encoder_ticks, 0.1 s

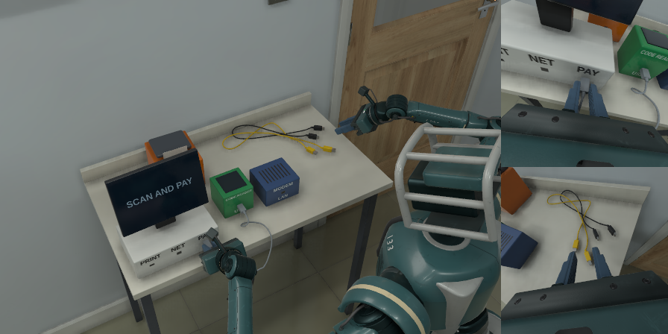R joints 57 88 -49 115 -103 50 20, 510 -390 114, 75 15 -64, 20 -98 0, 30. L joints 50 59 -52 118 -139 51 40, 556 207 50, 80 -30 -52, -35 -94 0, 17. Torso joints 255. Base. Camera -107 821 1182, 47 -56 -68, -78 -63 -2
2700,3048,1487,3356,876,2614,2277,30,2615,2724,1456,3395,462,2629,2498,17,255,0,0,2048

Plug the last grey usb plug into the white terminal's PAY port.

2700,3048,1487,3356,876,2614,2277,30,2614,2727,1456,3398,462,2627,2498,28,255,0,0,2048
